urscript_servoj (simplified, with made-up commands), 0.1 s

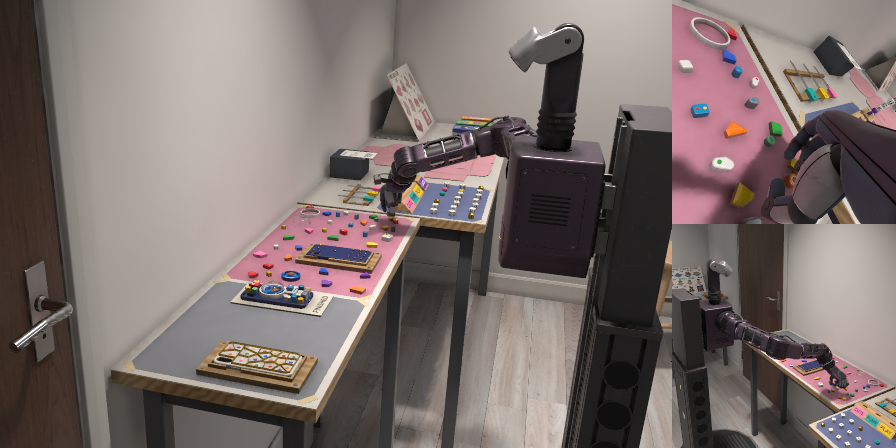R joints 79 82 -98 93 48 -65 86, 447 -523 854, 0 0 -100, 50 -86 0, 13, tips 14 21 90, 14 58 91, 6 37 62, -8 34 56, -18 33 50. Torso joints 621. Base. Camera 95 1316 1500, 25 -91 -34, -96 -27 3
servoj([1.3858, 1.4331, -1.7039, 1.6219, 0.8450, -1.1258, 1.5043])
rq_move(214)
set_thumb([0.014, 0.021, 0.090])
set_index([0.014, 0.058, 0.091])
set_middle([0.006, 0.037, 0.062])
set_ring([-0.008, 0.034, 0.056])
set_little([-0.018, 0.033, 0.050])
set_torso([0.621])
set_base([0.000, 0.000, 0.0000])

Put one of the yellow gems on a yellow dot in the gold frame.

servoj([1.3857, 1.4374, -1.7028, 1.6365, 0.8425, -1.1279, 1.5048])
